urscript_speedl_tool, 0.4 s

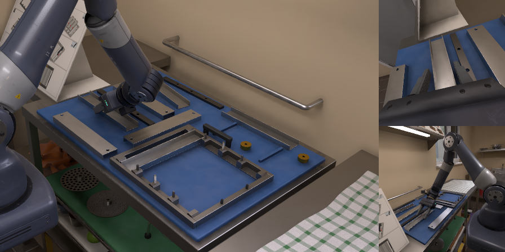R -196 657 1188, -53 61 59, 74 -1 68, 56. Base. Camera 694, 3 51 86, 100 -5 0

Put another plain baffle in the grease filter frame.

speedl(in_tool([-0.005, -0.001, 0.006, 0.01, 0.00, 0.01]), a=5)
rq_move(125)
set_base([0.000, 0.000, 0.000])
